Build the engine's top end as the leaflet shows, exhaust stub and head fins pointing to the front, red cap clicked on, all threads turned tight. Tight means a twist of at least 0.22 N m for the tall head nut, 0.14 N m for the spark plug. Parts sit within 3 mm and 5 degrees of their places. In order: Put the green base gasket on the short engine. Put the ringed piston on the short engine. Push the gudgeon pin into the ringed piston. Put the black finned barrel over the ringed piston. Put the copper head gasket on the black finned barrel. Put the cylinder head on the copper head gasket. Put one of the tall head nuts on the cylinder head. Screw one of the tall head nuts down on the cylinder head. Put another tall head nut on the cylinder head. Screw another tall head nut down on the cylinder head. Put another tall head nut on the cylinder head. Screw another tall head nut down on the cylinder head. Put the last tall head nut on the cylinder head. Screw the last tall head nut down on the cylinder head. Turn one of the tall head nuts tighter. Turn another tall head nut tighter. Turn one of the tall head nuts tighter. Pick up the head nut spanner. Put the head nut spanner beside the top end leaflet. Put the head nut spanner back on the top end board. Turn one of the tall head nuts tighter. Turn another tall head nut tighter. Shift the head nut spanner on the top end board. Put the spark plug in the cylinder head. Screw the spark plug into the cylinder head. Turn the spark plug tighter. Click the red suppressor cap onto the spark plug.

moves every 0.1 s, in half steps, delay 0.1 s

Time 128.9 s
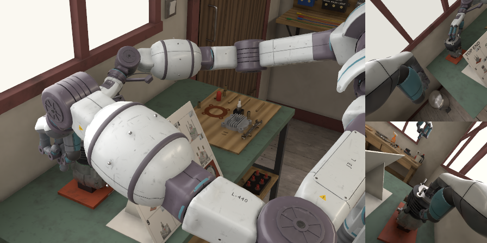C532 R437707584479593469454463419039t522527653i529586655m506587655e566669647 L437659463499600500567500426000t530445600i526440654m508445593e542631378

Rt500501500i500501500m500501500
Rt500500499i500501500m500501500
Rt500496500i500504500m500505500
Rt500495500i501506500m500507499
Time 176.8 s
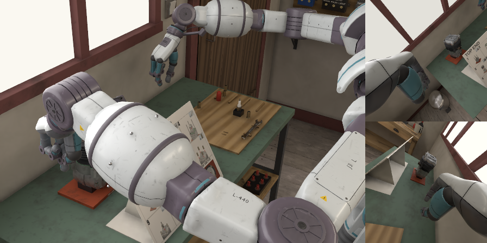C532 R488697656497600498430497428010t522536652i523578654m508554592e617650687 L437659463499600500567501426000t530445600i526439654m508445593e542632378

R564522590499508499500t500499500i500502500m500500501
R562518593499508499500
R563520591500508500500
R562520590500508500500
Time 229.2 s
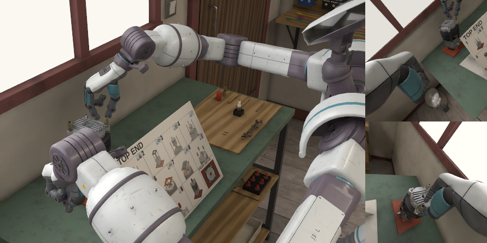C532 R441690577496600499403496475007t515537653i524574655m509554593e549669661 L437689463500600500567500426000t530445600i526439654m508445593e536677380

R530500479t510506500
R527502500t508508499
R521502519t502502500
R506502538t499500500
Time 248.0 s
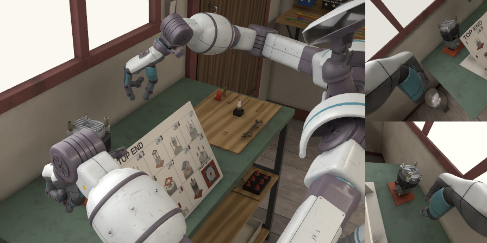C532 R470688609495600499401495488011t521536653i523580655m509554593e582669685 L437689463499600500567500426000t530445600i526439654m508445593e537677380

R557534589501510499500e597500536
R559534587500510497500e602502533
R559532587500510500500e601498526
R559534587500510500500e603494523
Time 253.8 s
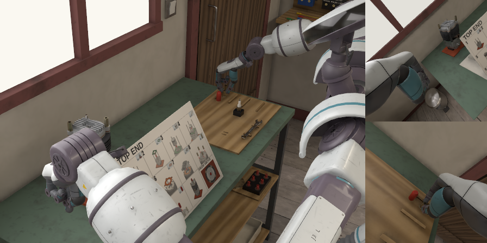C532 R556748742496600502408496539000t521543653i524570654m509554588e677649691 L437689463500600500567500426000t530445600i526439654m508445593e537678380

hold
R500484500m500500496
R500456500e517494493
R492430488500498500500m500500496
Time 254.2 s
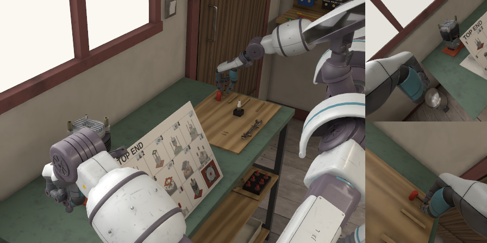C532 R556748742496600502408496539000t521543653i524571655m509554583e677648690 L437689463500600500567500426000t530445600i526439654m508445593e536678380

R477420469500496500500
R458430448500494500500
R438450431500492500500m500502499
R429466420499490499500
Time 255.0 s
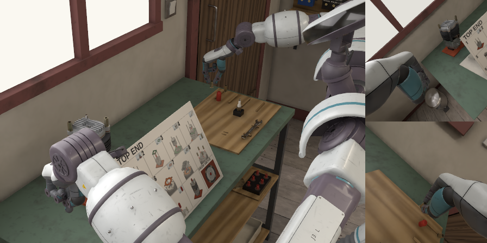C532 R537726719496600502405496529000t521543653i524571655m509556579e674650692 L437689463500600499567500426000t530445600i526439654m508445593e536678380

R429470417500490500500
R429470417500488500500
R429470417499488501500
R430470416499490501500
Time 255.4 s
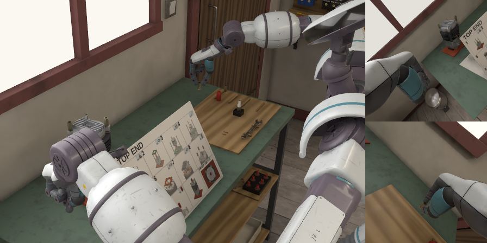C532 R523720701496600501403496522000t521543653i524571655m509556579e664656695 L437689463500600499567500426000t530445600i526439654m508445593e536677380

R430470416500490500500e427530512
R430470416500490500500e421528510
R429470417500490500500e420524509
R429472417500490500500
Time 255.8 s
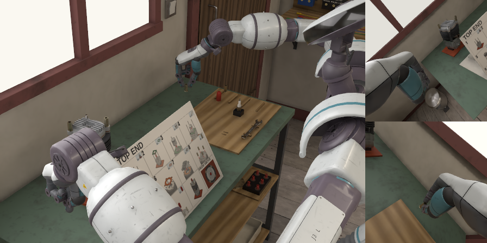C532 R508713684496600501401496515000t521543653i524571655m509556579e649662697 L437689463500600499567500426000t530445600i526439654m508445593e536677380

R429470417500488500500
R430468416500488500500t503511497
R430470416500490500500
R430470416500490500500e402516490
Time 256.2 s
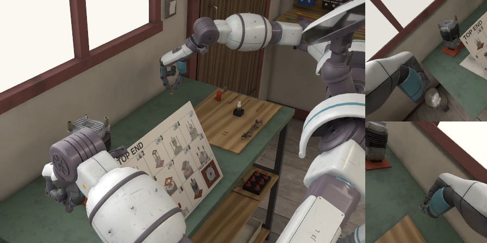C532 R494707666496600501400496507000t521543653i524571655m509556579e630667697 L437689463500600499567500426000t530445600i526439654m508445593e536678380

R429470417501490501500e400508486
R430470416501490501500e403506483
R430470416499490501500e400504477
R429470417499490501500
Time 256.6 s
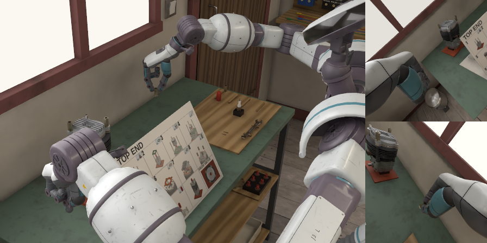C532 R481702651496600501400496501000t522543653i524571655m509556579e610670694 L437689463500600499567500426000t530445600i526439654m508445593e536678380

R429470417501490501500
R430470416501490501500
R430470416500490500500e406494461
R432470417500490500500e409488458
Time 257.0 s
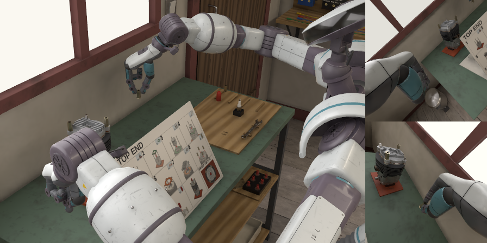C532 R466695633496600500400496494000t522543653i524571655m509556579e589671688 L437689463500600499567500426000t530445600i526439654m508445593e536678380

R432470417500488503500e408486453
R430470416500488503500e414490449
R430470416499490501500e415488445
R430470416500490500500e415484439
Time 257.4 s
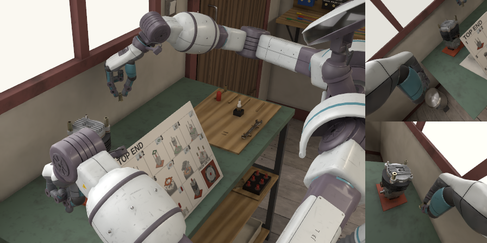C532 R451689616496600500401496485000t522543653i524571655m509556579e569668678 L437689463500600499567500426000t530445600i526439654m508445593e536678380

R432472417501490501500e417482436
R430470419500490503500e420478434
R432474420500490503500
R447492436
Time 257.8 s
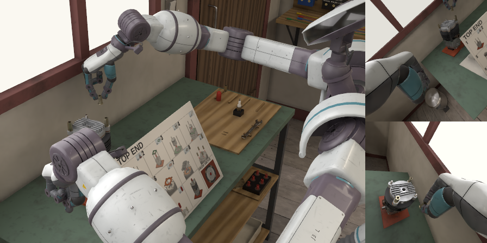C532 R435682596497600499403496477000t522543653i524571655m509556579e552664664 L437689463500600499567500426000t530445600i526439654m508445593e536678380

R471520463500496503500
R491534489
hold
R500504503
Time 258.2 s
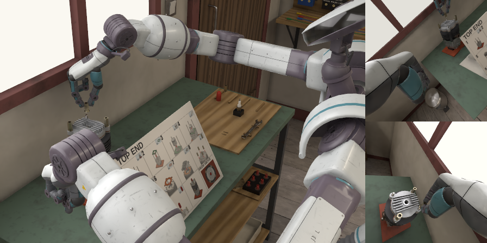C532 R427685587496600500404496474000t522543653i524571655m509556579e545665656 L437690462500600500567500426000t530445600i526439654m508445593e536678380

R500498500500500500500
hold
hold
hold
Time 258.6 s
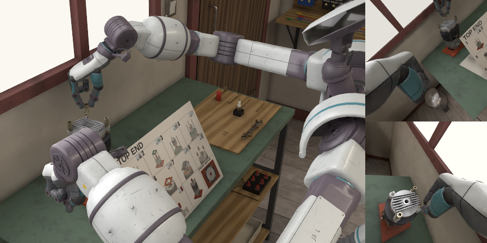C532 R427685587496600500404496474000t522543653i524571655m509556579e545665656 L437689463499600500567500426000t530445600i526439654m508445593e536678380

hold
R501500501
R499504501499500499500
R497510503496500499500
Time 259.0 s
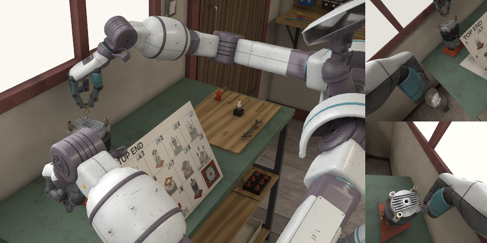C532 R427685587496600500404496474000t522543653i524571655m509556579e545665656 L437689463499600500567500426000t530445600i526439654m508445593e536678380

R496512504496500499500
R496512504496500499500
R497510503
R499512501
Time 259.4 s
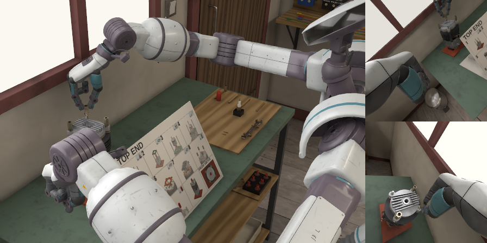C532 R427687588497600497404496474000t522543653i524571655m509556579e545667656 L437689463499600500567500426000t530445600i526439654m508445593e536678380

R500512500
R500512500t500508498i502491497m500500499
R500510500
R500510500t500508498
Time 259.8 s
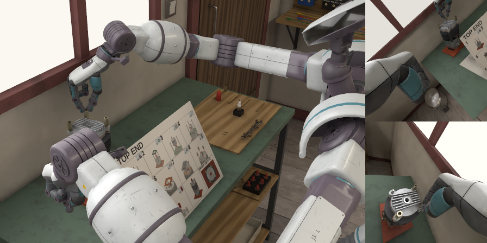C532 R427689588497600496404496474000t523546652i525568654m509556579e545668657 L437689463499600500567500426000t529445600i526440654m508445593e536678380

R501512499
R500500500
R500498500
hold
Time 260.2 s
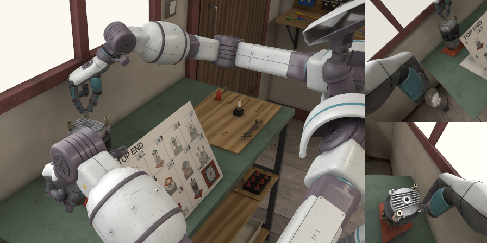C532 R427690588496600496404496474000t522545653i525570655m509556578e545669657 L437689463499600500567500426000t529445600i526440654m508445593e536678380

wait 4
R501502499t502511497i501488496
hold
R500504500
hold
hold
hold
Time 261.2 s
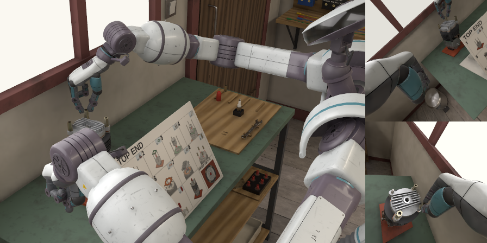C532 R427690588497600496404496474000t521543653i524571655m509556578e545669656 L437689463499600500567500426000t529445600i526439654m508445593e536678380

Rt504511497
hold
hold
R500496500
R501490499499502499500
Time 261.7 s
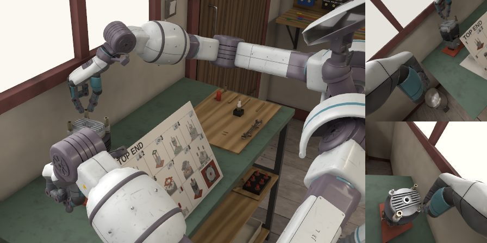C532 R427690588497600496404496474000t522543653i524571655m509556578e545669656 L437689463499600500567500426000t529445600i526439654m508445593e536678380

R500486497
R500482497
R501484499
Rt499506498m500500501
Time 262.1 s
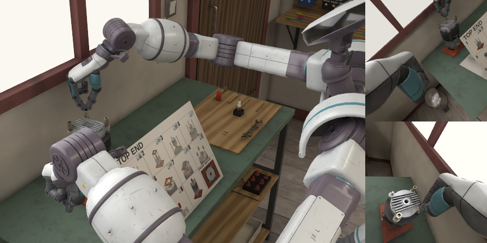C532 R427687587497600496403496474000t524548652i525564653m509556578e545668656 L437689463499600500567500426000t529445600i526439654m508445593e536678380

Rt499506498i501494498
Rt498499501i499503502m499499515
Rt499501501i500501502
Ri500500501
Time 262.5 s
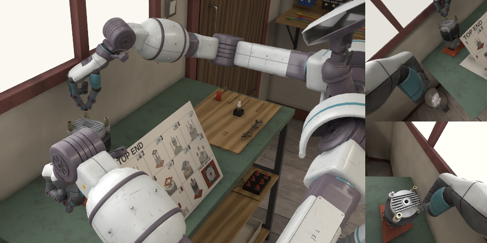C532 R427687587497600496403496474000t522548653i525566654m509554586e545668656 L437689463500600500567500426000t529445600i526439654m508445593e536678380

Rt499499500i500500501m500500503
Rt499495500i499507500
Rt499492500i498513501
Rt500493500i499509499
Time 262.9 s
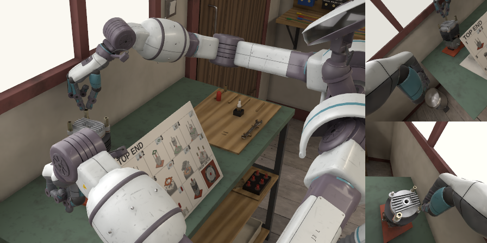C532 R427687587497600496403496474000t521545653i525569655m508554593e545668656 L437689463499600500567500426000t529445600i526439654m508445593e536678380

Rt500495500
hold
hold
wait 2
R500504500
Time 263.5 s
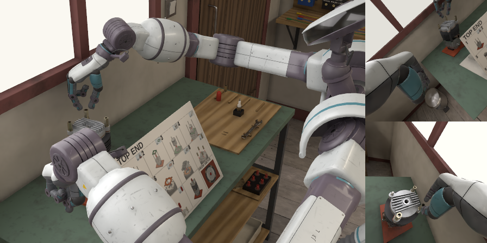C532 R427687587497600496403496474006t521539653i524576655m508554593e545668656 L437689463499600500567500426000t529445600i526439654m508445593e536678380

R501510499503500500500
R501516499504500501500
R501516499506500503500
R503512500
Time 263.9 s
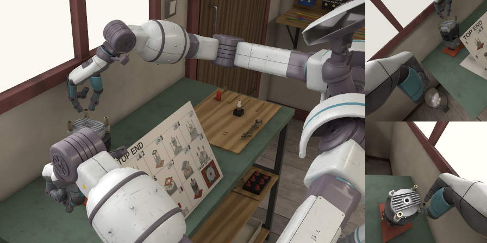C532 R427689587497600498403496475006t521539653i524576655m508554593e545668656 L437689463499600500567500426000t529445600i526439654m508445593e536678380

hold
R500500500
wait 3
Rt500502500i500499500
Rt500503500i500498500
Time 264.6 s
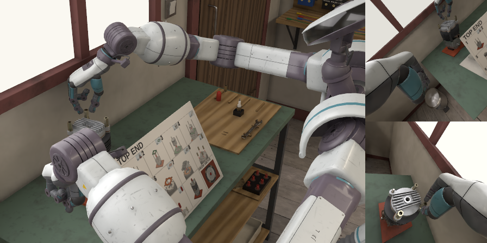C532 R427690587496600499403496474004t521541653i524576655m508554593e545669656 L437689463499600500567500426000t529445600i526439654m508445593e536678380

Rt501500500i500501500
Rt500501500i500499500
Rt501505499i501496499m500500499
Rt500501500i500499500m500500501
R500500497t500503499i500498499m500500499
R502500491t500506498i500495498m500500497
R502500486t501509498i501492498
R503500481t501509498i501492498m500500496
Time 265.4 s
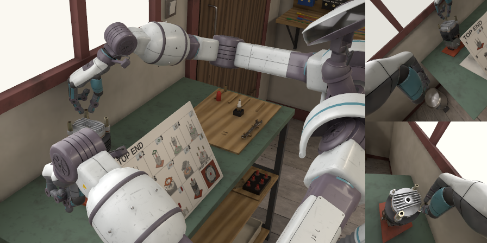C532 R427690587496600499403496474000t521543653i524573654m508554592e545669656 L437689463499600500567500426000t529445600i526439654m508445593e536678380

R503500481t503509498m500500496
Rm500500496
R500500497t500495501i499508502m500499500
Rm500501504
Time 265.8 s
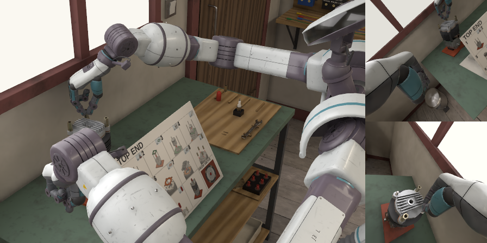C532 R428690584496600499403496474000t523549651i525567652m508554586e544669655 L437689463499600500567500426000t529445600i526439654m508445593e536678380

hold
Rm500500503
Rm500500502
Rm500500502
R510500507m500500502
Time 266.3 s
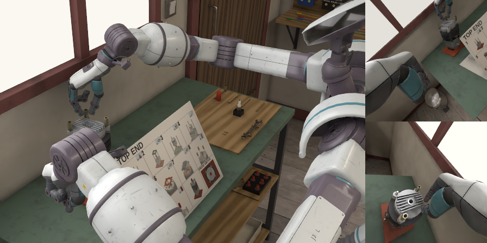C532 R428690584496600499403496474003t521541653i524575654m508554591e544669655 L437689463499600500567500426000t529445600i526439654m508445593e536678380

R519502515
R513502530
R495500544
R478502542i499496500
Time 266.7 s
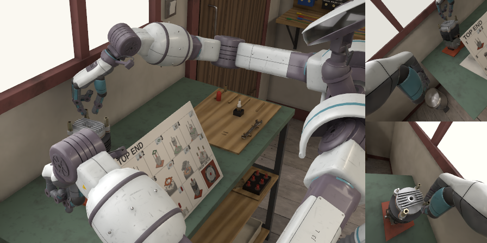C532 R430690586496600499404496474005t521541653i524578655m508554593e547670658 L437689463499600500567500426000t529445600i526439654m508445593e537678380

R469502526i499492499
R472502499i500494499
R478498480i500499500
R491498462i500501500
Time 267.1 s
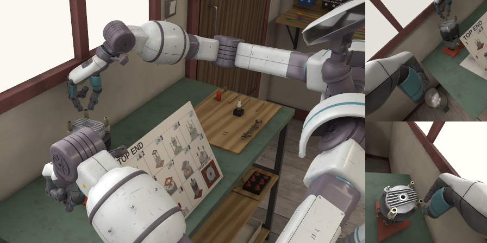C532 R425690591496600498403496474003t521541653i524574655m508554593e545669656 L437689463499600499567500426000t529445600i526439654m508445593e536678380

R504498453
R521500462t504503500e500496500
R531502477t509507500
R530500500t508509499
